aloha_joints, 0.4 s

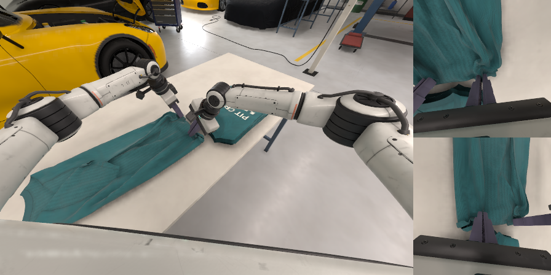R joints 83 6 -99 71 88 -52 -65, 537 114 34, 16 42 -89, 74 55 39, 2. L joints 74 28 -75 55 -98 72 -26, 654 193 33, 20 -24 -95, 77 64 0, 5. Torso joints 342. Base. Head 6 52. Camera 145 7 505, 62 6 -78, 10 -100 0
[1.295, 0.482, -1.309, 0.960, -1.709, 1.250, -0.450, 0.04, 1.442, 0.108, -1.720, 1.240, 1.539, -0.907, -1.134, 0.02, 0.342, 0.000, 0.000, 0.000, 0.099, 0.901]

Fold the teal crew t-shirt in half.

[1.295, 0.482, -1.309, 0.960, -1.710, 1.250, -0.450, 0.05, 1.440, 0.088, -1.711, 1.204, 1.550, -0.915, -1.154, 0.19, 0.342, 0.000, 0.000, -0.001, 0.100, 0.901]
